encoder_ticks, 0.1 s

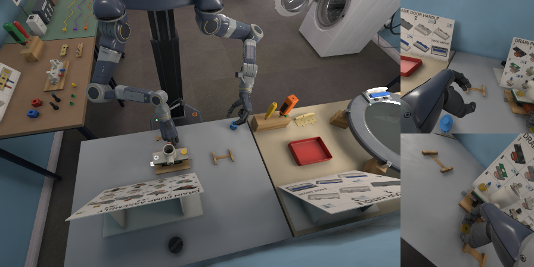R joints 35 46 -95 100 14 -73 60, 469 -39 16, 0 0 -100, 99 17 0, 18, tips 15 30 124, 24 62 126, 6 63 125, -9 40 59, -21 40 53. L joints 93 65 -101 111 64 -33 58, 487 255 152, 28 -67 -69, -92 -38 0, 36, tips 16 -21 124, 24 -72 125, 7 -72 126, -10 -40 66, -22 -39 59. Torso joints 581. Base. Camera 939 -21 863, -49 13 -86, 21 98 3
2448,2572,965,3183,2211,1221,2728,18,15,30,124,24,62,126,6,63,125,-9,40,59,-21,40,53,3112,2784,899,3315,2781,1675,2710,36,16,-21,124,24,-72,125,7,-72,126,-10,-40,66,-22,-39,59,581,0,0,2048

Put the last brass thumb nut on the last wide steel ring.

2443,2583,982,3199,2227,1200,2722,3,16,41,122,23,56,124,6,59,124,-10,41,57,-21,40,53,3112,2784,898,3315,2780,1675,2710,36,16,-22,124,24,-73,125,6,-73,125,-10,-40,66,-21,-39,59,581,0,0,2048
